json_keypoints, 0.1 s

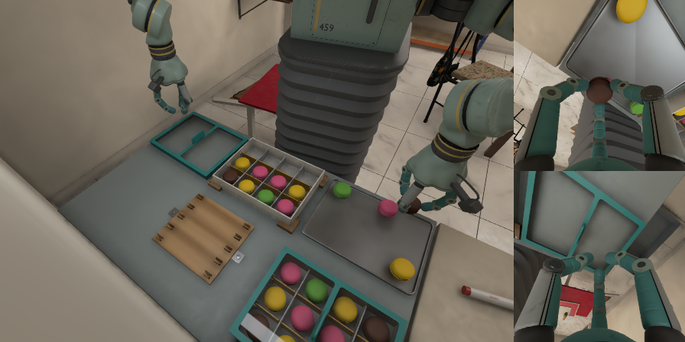R 318 -385 120, 0 0 -100, -23 -97 0, 21, tips 0 -19 147, 16 9 146, -16 9 147. L 384 247 89, 0 1 -100, 86 -52 -1, 38, tips 0 27 146, 23 -13 147, -23 -13 147. Base. Camera 801 77 553, -60 -28 -75, -40 92 -2
{"right": {"points": [317.6, -385.2, 239.8, 322.8, -365.1, 119.8, 313.1, -405.4, 119.8], "thumb": [0.0, -18.7, 146.5], "index": [16.2, 9.1, 146.4], "middle": [-16.4, 9.2, 146.5]}, "left": {"points": [384.3, 246.0, 208.5, 408.6, 232.1, 88.3, 359.4, 261.8, 88.7], "thumb": [0.0, 26.9, 146.3], "index": [22.9, -13.2, 147.1], "middle": [-23.4, -13.3, 146.8]}, "base": [0.0, 0.0, 0.000]}

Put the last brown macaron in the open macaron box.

{"right": {"points": [318.3, -385.7, 239.3, 323.4, -365.5, 119.4, 313.7, -405.8, 119.3], "thumb": [0.0, -18.8, 146.5], "index": [16.6, 9.2, 146.5], "middle": [-16.8, 9.2, 146.6]}, "left": {"points": [374.7, 176.1, 209.3, 393.7, 171.4, 89.0, 353.7, 186.8, 89.7], "thumb": [0.0, 23.9, 146.1], "index": [18.4, -10.7, 145.4], "middle": [-19.1, -11.0, 145.2]}}
